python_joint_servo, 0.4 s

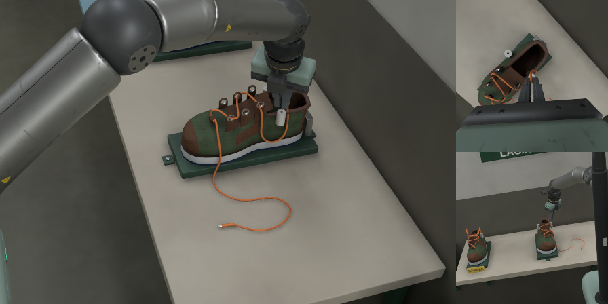R joints -12 51 18 66 -8 50 -24, 692 283 163, 18 21 -96, 76 -65 0, 5. Torso joints 534. Camera 235 -607 932, 27 68 -68, 95 -32 5
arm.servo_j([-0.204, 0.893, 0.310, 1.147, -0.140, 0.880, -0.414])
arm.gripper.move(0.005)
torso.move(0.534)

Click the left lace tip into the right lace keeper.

arm.servo_j([-0.206, 0.899, 0.308, 1.148, -0.141, 0.873, -0.414])
arm.gripper.move(0.000)
